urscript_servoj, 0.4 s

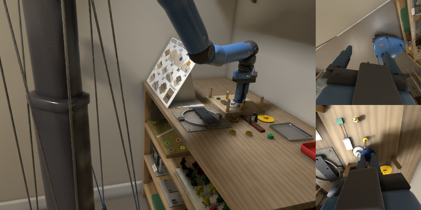R joints 26 31 61 0 -92 -66, 563 -453 927, 0 0 -100, 65 -76 0, 18. L joints 38 -3 116 0 -114 -38, 338 416 974, 0 0 -100, 0 -100 0, 94. Torso joints 802. Base. Camera -678 -551 1367, 85 36 -39, 40 -92 4
servoj([0.4558, 0.5454, 1.0639, -0.0003, -1.6103, -1.1571]) # right
rq_move(207) # right
servoj([0.6607, -0.0442, 2.0327, -0.0014, -1.9874, -0.6617]) # left
rq_move(0) # left
set_torso([0.802])
set_base([0.000, 0.000, 0.0000])

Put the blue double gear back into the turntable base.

servoj([0.4556, 0.5489, 1.0260, -0.0004, -1.5749, -1.1569]) # right
rq_move(255) # right
